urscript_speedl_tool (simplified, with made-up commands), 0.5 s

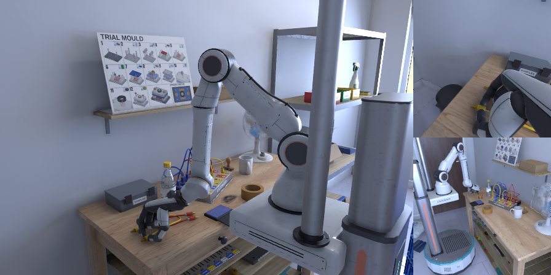R -221 643 991, -31 90 -31, -77 -5 64, 1, tips 25 49 154, 26 79 156, 9 64 89, -14 60 80, -31 59 73. Base. Camera 641, 0 25 97, 100 0 0

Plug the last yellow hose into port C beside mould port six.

speedl(in_tool([0.019, 0.002, -0.039, 0.00, 0.00, 0.00]), a=5)
rq_move(255)
set_thumb([-0.001, -0.012, 0.005])
set_index([-0.002, 0.012, 0.006])
set_middle([0.000, 0.000, 0.000])
set_ring([0.000, 0.000, 0.000])
set_little([-0.001, 0.000, -0.002])
set_base([0.000, 0.000, 0.000])
